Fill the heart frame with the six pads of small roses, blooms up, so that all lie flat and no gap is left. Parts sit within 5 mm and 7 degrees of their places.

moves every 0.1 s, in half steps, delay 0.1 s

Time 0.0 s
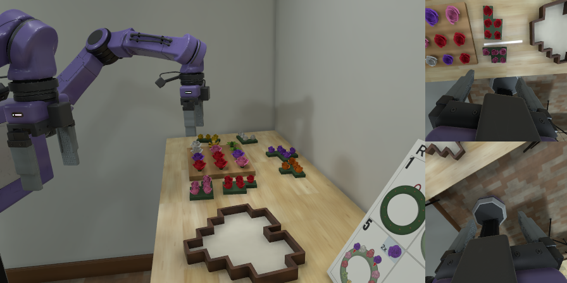C517 R428554377500600500484500401094e367506319 L483564472500600500483500401094e412503517

hold
B503500504
B510500514
B520500528
L505504503 B530501542
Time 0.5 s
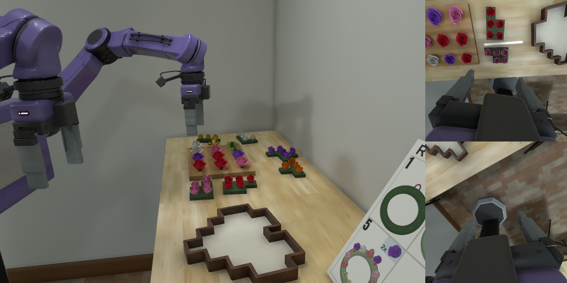C517 R431554378501600500486500401094e370506319 L484563475500600500486500401094e413503518

R507502504 B538502555
L503504505 B545503564
B551503570
R501500502 B554504574
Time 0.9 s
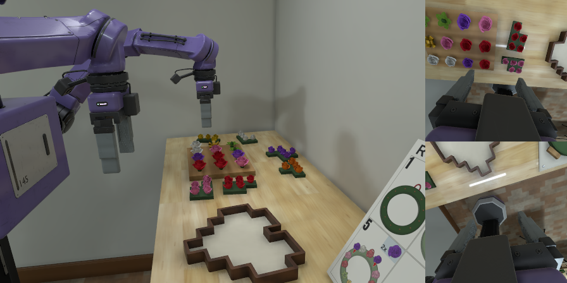C517 R456554393500600500503500400094e402506324 L492564498500600500502500400094e414503527

L501500502 B555504577
B555504575
B552503570
B547503564
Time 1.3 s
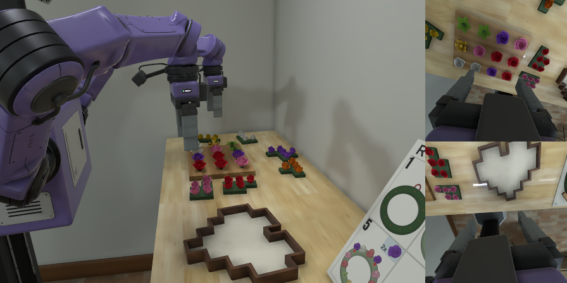C517 R486554419500600500524500403094e447506339 L498564529500600500524500403094e415503540

B540502556
L497498497 B532502545
B522501531
L497498495 B512501516
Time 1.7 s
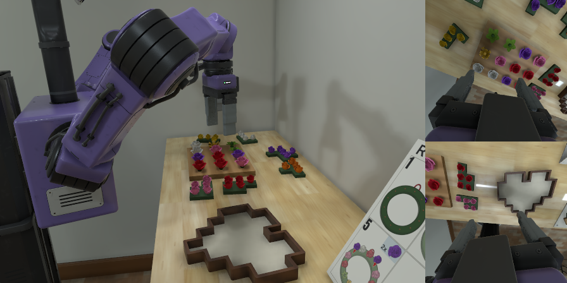C517 R502555441500600500539500408094e479506358 L497564551500600500539500408094e413503550

R496498493 L499496494 B504501502
B500501489
B499501476
L502500499 B500501464
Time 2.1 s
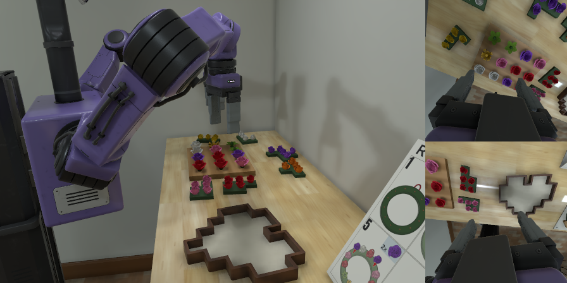C517 R503554440500600500539500408094e483506360 L499564550500600500538500408094e415503551

B500501453
R500500498 L503500497 B500501443
B500501435
B500501428
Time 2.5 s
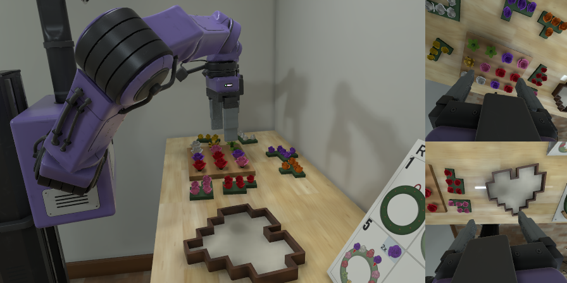C517 R502554425500600500525500403094e472506349 L514564535500600500525500403094e429503547

R500500498 B500501423
R500500498 B500501420
B500501420
B500501422
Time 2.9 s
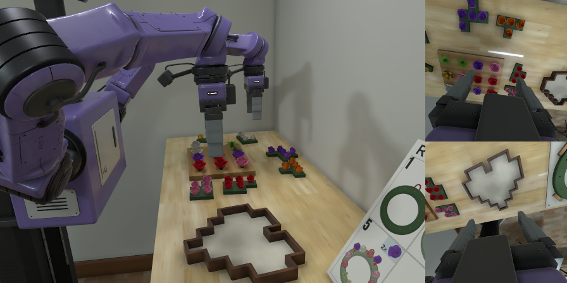C517 R496554401500600500503500400094e450506335 L532564506500600500502500400094e451503538

B501501426
L500500500 B501501431
B501501438
R500500502 B500501447
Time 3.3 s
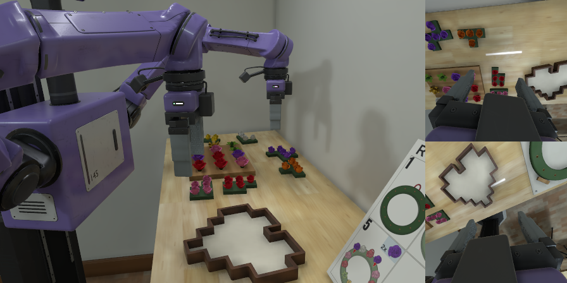C517 R485554381500600500481500402094e425506326 L543564475500600500481500402094e471503524

L500498502 B500501458
B501501470
L499500504 B501501483
R503500503 L501502506
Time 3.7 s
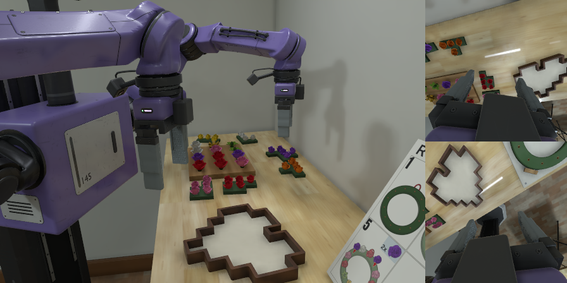C517 R477554372500600500471500404094e410506323 L545564459500600500470500404094e481503513

R503500503
hold
hold
hold
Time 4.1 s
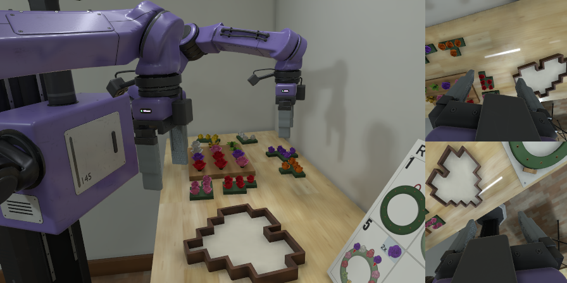C517 R477554372500600500470500405094e409506323 L546564459500600500470500405094e482503513

R491500487500504500500 L501504513500498500486 B500500500
R479500476500506500500 L501510531500496500473
R461500458500512500500e458524471 L504522563500490500500
R452498450500514500500e454542460 L505532592500486500486
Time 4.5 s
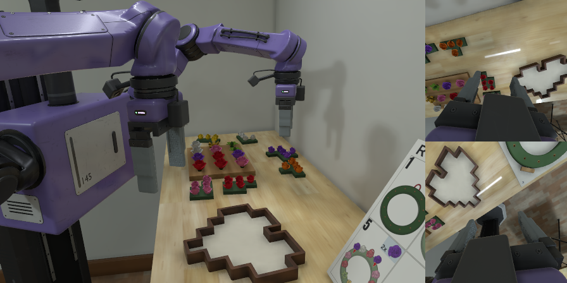C517 R475554369500600500468500405094e407506322 L546565462500600500471500404067e481503514

R459500455500514500500e464544463 L506542621500482500500
R473500469e477536474 L508548638500480500487
L510552648500478500500
L509554650500476500500e472546582
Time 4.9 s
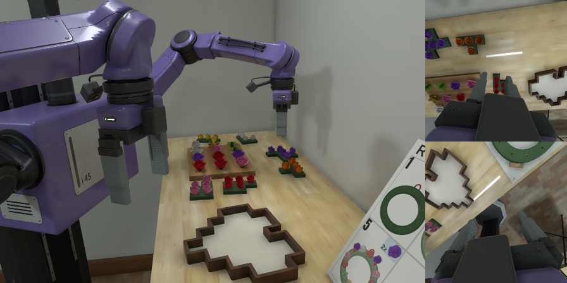C517 R469555362501600500461501408094e400514316 L547573484500600499482500402040e478507528

R500500500500502502500 L509554650502476500500e474548574
L510554648502478500500e474552568
L510554648502478500500e475552560
L509554650502478500500e477554554
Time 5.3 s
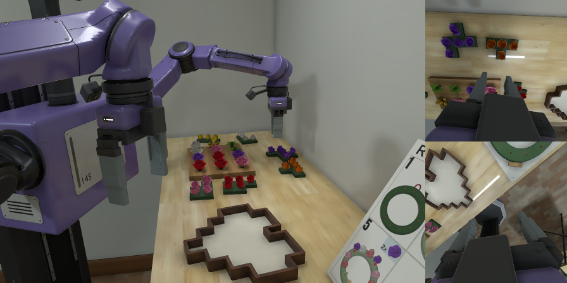C517 R468555362500600500460500408094e400514316 L549583511500600499497499400040e473516542

L508556646502478500500e481554547
L508558638502478500500e485552538
L507556617502482500500
L505548592502486500500
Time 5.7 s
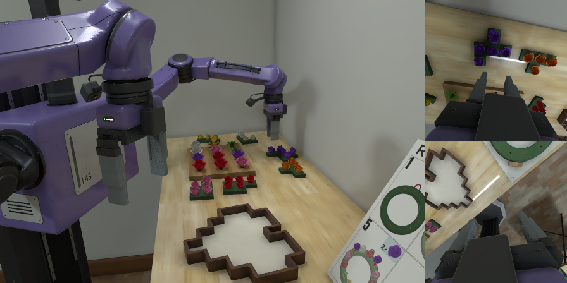C517 R468555362500600500460500408094e400514316 L550593536500600499510499401040e469526551

L504532561502490499500
L502516533
L501506515
hold
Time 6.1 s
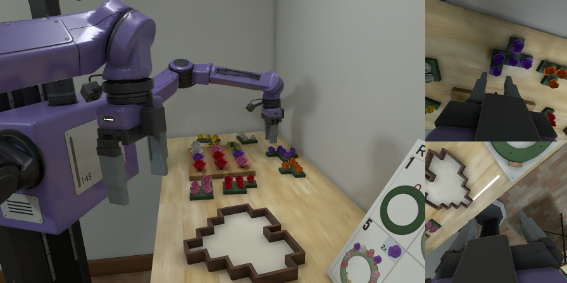C517 R469555362500600500460500408094e400514316 L551599547500600499516499401040e468531553

hold
hold
L502512500
L502526499500500502496
L500536500
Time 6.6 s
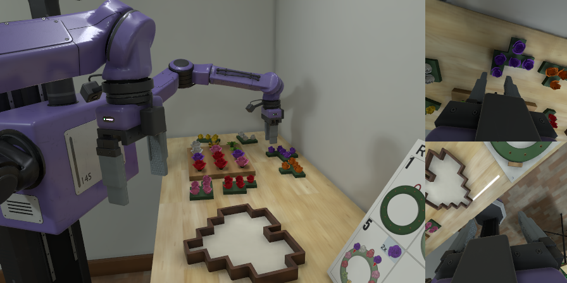C517 R468555362500600500460500408094e400514316 L551600547500600500516500401040e468531553

L500538500500500500495
L500532500500500500497
L500524500500500500495e501512502
L500514500
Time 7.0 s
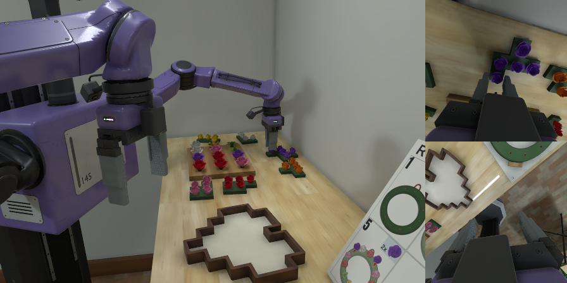C517 R468555362500600500460500408094e400514316 L551607547499600500516500401030e470533553

L500508500
hold
L500500500
hold
L500500500500500500495
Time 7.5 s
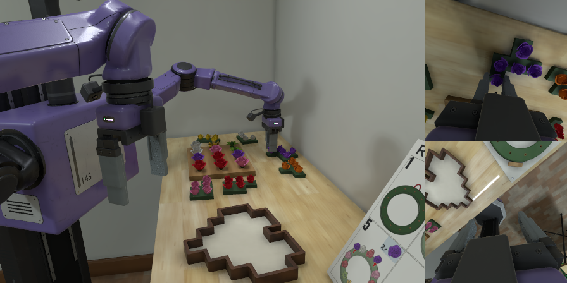C517 R468555362500600500460500408094e400514316 L551608547500600500516500401030e470533553

hold
L500500500500500500495
L500500500500500500495
hold
L500500500500500500495
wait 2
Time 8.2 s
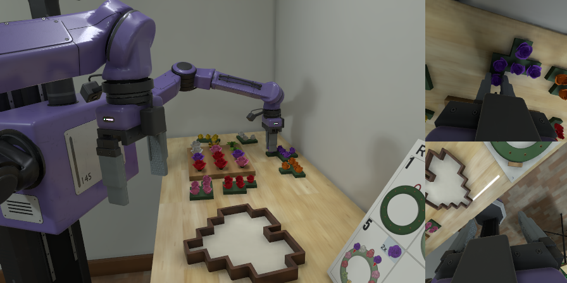C517 R468555362500600500460500408094e400514316 L551608547500600500516500401024e470534553

L500480500502500499500
L500456500
L500428498
L499416498e490478498
L495426486500506500500e490480498
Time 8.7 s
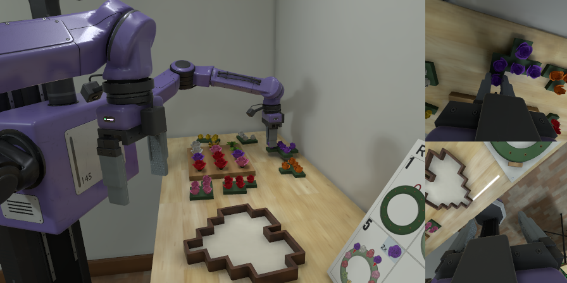C517 R469555362500600500460500408094e400514316 L551602547500600501516501401024e469531553

L490446471500516500500
R500498500 L481474442500534502500
L474490411500550502500
L464498382500566502500e495500503
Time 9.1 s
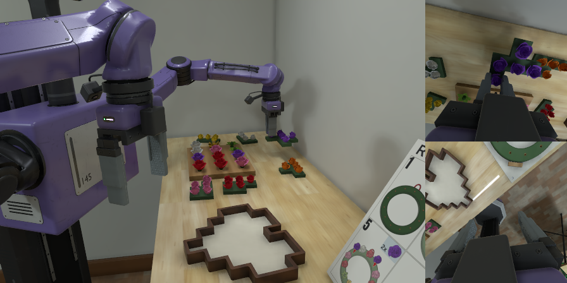C517 R468554362500600500460500408094e400514316 L550591542501600501507501400024e467528553

L458500365500576500500
L456500356498582500500
L455500353498584501500e519484482
L455500352498584501500e529480472
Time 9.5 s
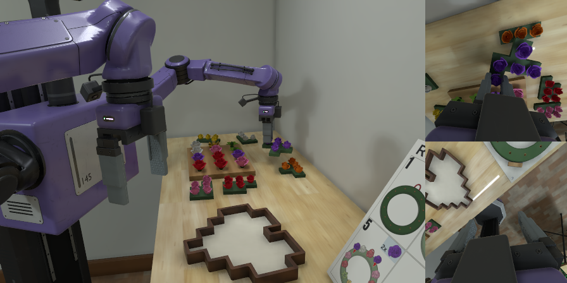C517 R468554362500600500460500408094e400514316 L543591519501600501463501407024e466527553

L455502352500584502500e535476465
L455502352498584500500e540472454
L455502352498584501500e544470445
L455500352498584501500e548470437
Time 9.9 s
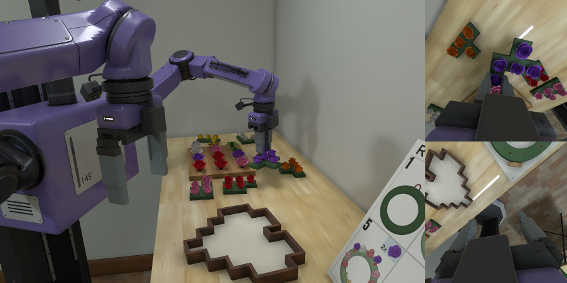C517 R469554362500600500460500408094e400514316 L535591493500600502421501439024e472522546

L455500352498584501500e552472428
L453500351498584500500e552476420
L455502352498584500500e552482414
L455502352498584501500e551488405
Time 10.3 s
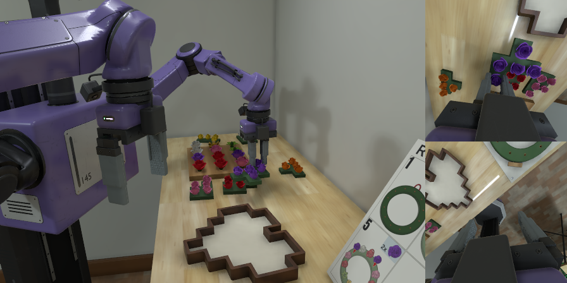C517 R468554362500600500460500408094e400514316 L527591466500600502401500487024e481516533

L456502350498582501500e549494399
L456500350498582501500e544502393
L456500350498584501500e541510389
L456500350498584501500e536516385
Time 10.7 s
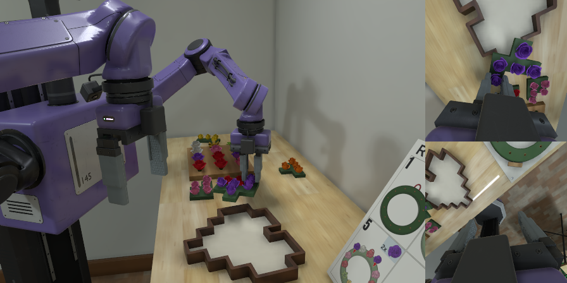C517 R468554362500600500460500408094e400514316 L519591440500600502407500538024e490514515

L455500352498584501500e528522381
L454502355496580501500e520528381
L457502362496576501500e511532385
L464502382496564499500e505530402
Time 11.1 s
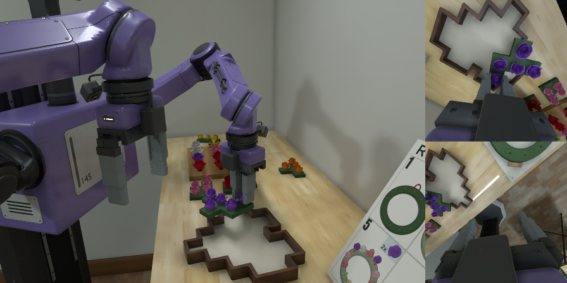C517 R468554362500600500460500408094e400514316 L511591413500600502439498579024e496518493

L472502409498552500500
L483506442498534500500
L491514467498518500500
L497522487
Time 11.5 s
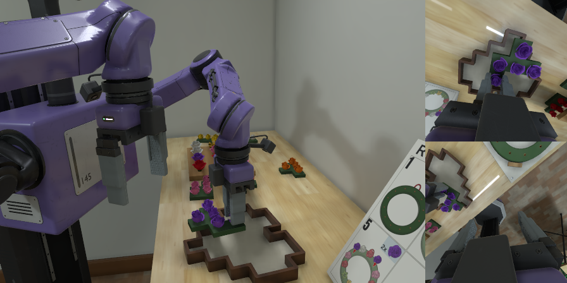C517 R468554361500600500460500408094e400514316 L505592396500600501469499595024e496522477

L499526496498502500500
L500520500
L500512500
hold
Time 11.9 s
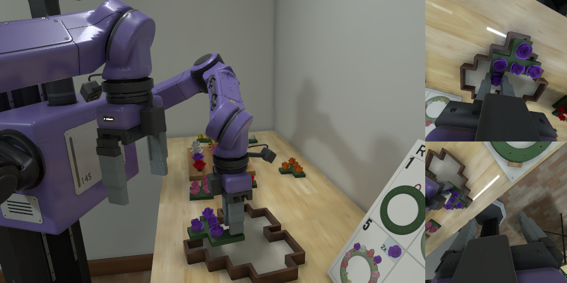C517 R468554362500600500460500408094e400514316 L505596394501600500472500596024e496524476

L500502500
hold
hold
L500506498
L500512498
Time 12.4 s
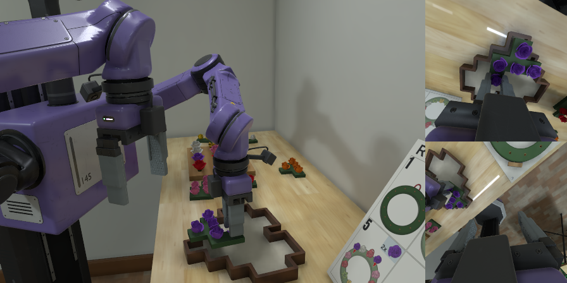C517 R468554362500600500460500408094e400514316 L505597394501600500472500596024e497525476

L500518498
L500520498
L498520500
L500520500
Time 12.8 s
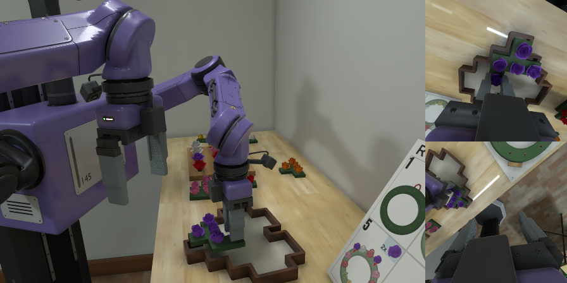C517 R468554362500600500460500408094e400514316 L505599394501600500472500596024e497526475

L500518502
L500518500e506516499
L500518500
L500518500
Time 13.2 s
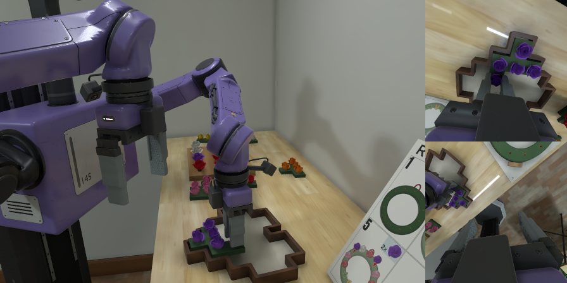C517 R468554362500600500460500408094e400514316 L505603394501600500472500596024e497528475

L498516500
L496514499
L496510499
L498508500
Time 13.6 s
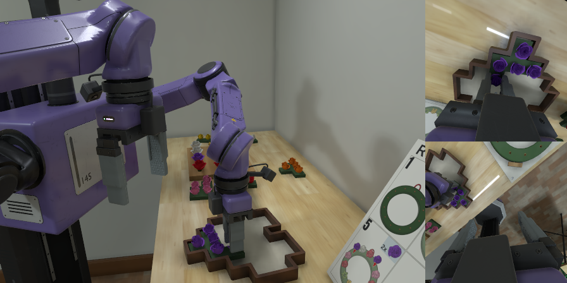C517 R468554362500600500460500408094e400514316 L505606394500600500472500596024e498530474

hold
hold
L500502500500500500513
hold
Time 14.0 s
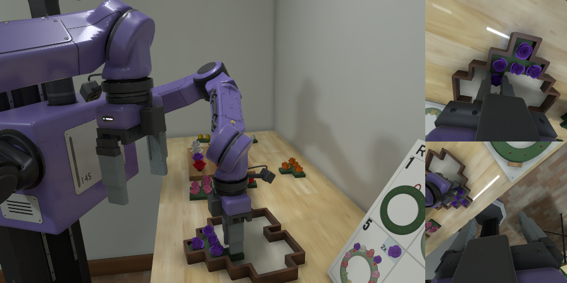C517 R468554362500600500460500408094e400514316 L504607393501600500472500596024e498530474

hold
hold
L500498500
L500484500500500502500
L501468502
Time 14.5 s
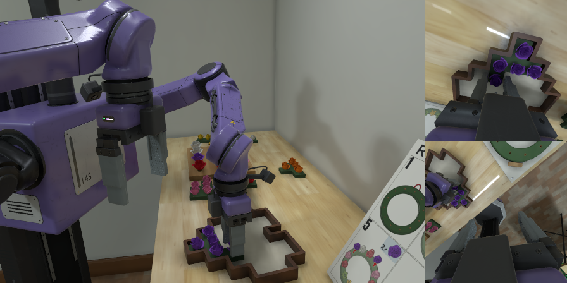C517 R468554362500600500460500408094e400514316 L504607393501600500472500596037e498530474

L504448517500494502500
L507438539500486500500
L513444573500474500500e499460574
L518460605500462500503e499464600
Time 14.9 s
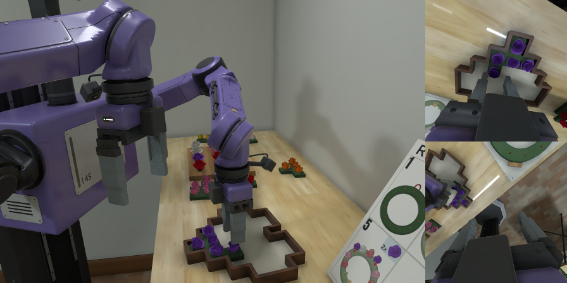C517 R468554361500600500460500408094e400514316 L505599396500600500469500595037e497525478

L523480635502452500500e494470626
L525492652501446502500
L526500658501444502500
L523500660501444502500e466492644
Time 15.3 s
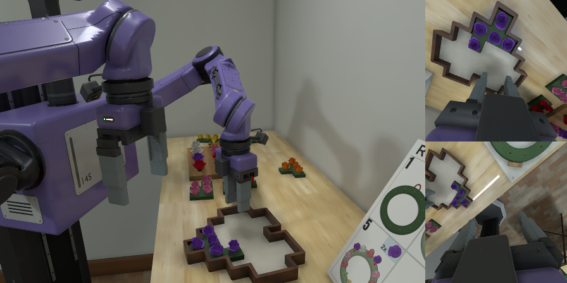C517 R469554362500600500460500408094e400514316 L509594418500600500445500584040e496519499

L519502661502444500500e456504642
L517500660502444500500e446516639
L515502662502442500500e435526635
L513500661504442501500e428540629
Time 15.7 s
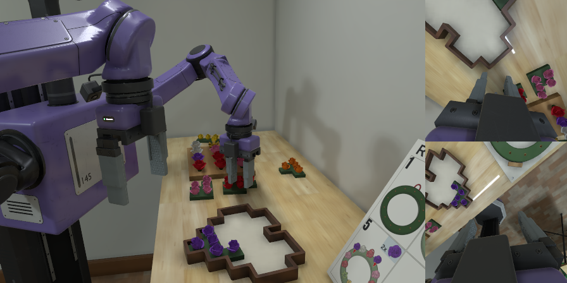C517 R468554362500600500460500408094e400514316 L513594446500600499420501560040e489519525

L507500660504442501500e419558624
L503500659504444501500e412580617
L499502658501444502500e406608607
L494502655501444502500e409646589
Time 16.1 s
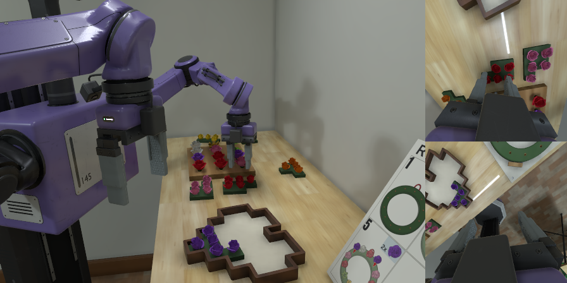C517 R468554362500600500460500408094e400514316 L515593475500600499404501527040e474530549

L490504654503444503500e410672567
L486504655504444501500e409664538
L484504661506442501500e405632520
L478502661506442501500e403588512
